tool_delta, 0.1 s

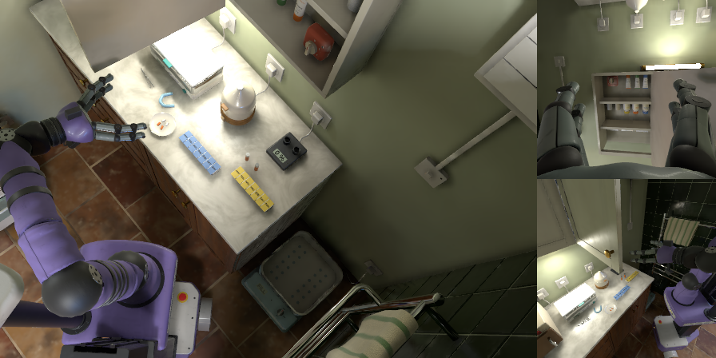R -227 943 492, 78 27 56, -58 0 81, 126, tips 18 -75 147, 18 74 147, -18 74 147, -18 -74 147. Camera 1460, 11 94 33, 99 -12 0

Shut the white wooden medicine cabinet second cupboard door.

R515530464499496499500t500500500i500500500m500500500
